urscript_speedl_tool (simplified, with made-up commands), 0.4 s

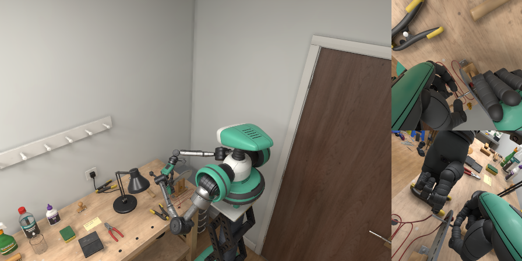R -154 1259 1318, 7 98 -18, -70 -8 -71, 0, tips 18 38 106, 19 51 108, 7 44 65, -10 42 58, -22 41 53. L -119 1250 1284, 55 38 74, 27 -92 27, 6, tips 17 -32 106, 18 -63 108, 7 -43 74, -10 -40 66, -21 -39 60. Base. Camera 1406, 2 52 85, 100 -3 0

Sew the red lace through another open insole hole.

right: speedl(in_tool([-0.057, -0.013, -0.025, -0.05, -0.02, 0.20]), a=5)
right: rq_move(255)
right: set_thumb([0.000, 0.004, -0.003])
right: set_index([0.001, -0.004, -0.002])
right: set_middle([0.000, 0.004, -0.005])
right: set_ring([0.000, 0.002, -0.005])
right: set_little([0.000, 0.000, 0.000])
left: speedl(in_tool([-0.021, 0.050, -0.055, 0.14, -0.36, 0.36]), a=5)
left: rq_move(237)
left: set_thumb([0.000, 0.000, 0.000])
left: set_index([0.000, 0.000, 0.000])
left: set_middle([0.000, 0.000, 0.000])
left: set_ring([0.000, 0.000, 0.000])
left: set_little([0.000, 0.000, 0.000])
set_base([0.000, 0.000, 0.000])
